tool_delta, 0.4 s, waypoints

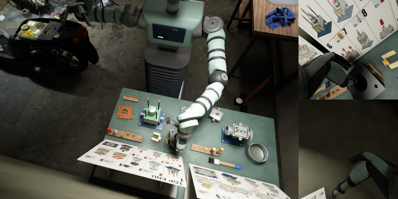R -305 501 618, 26 24 -93, -85 -40 -34, 81, tips 13 -10 103, 18 89 104, 3 90 105. L 135 883 220, 2 95 30, 5 -30 95, 33, tips 13 -17 104, 17 -63 105, 4 -62 105. Base. Camera 969, -1 89 46, 100 1 0

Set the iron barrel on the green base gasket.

R500500500 L500491529500500500501t500501500i500500500m500500500 B500500500
